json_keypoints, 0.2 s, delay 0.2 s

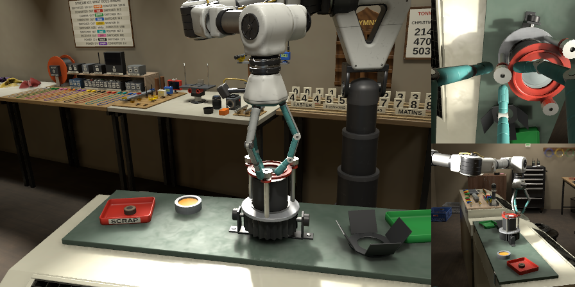R 603 -332 1039, 0 0 -100, -86 50 0, 32, tips 0 -22 199, 19 12 199, -19 11 199. Base. Camera 1385 -335 1364, -94 -12 -32, -11 99 -5
{"arm": {"points": [603.5, -332.1, 1159.3, 625.8, -345.1, 1039.2, 580.6, -318.8, 1039.4], "thumb": [0.0, -22.5, 199.1], "index": [19.4, 11.6, 199.1], "middle": [-19.4, 11.4, 199.0]}, "base": [0.0, 0.0, 0.000]}

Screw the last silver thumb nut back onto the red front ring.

{"arm": {"points": [603.2, -331.6, 1158.9, 629.5, -328.5, 1038.9, 577.6, -335.2, 1038.8], "thumb": [0.0, -22.1, 199.0], "index": [19.1, 11.4, 199.0], "middle": [-19.5, 11.4, 198.9]}}
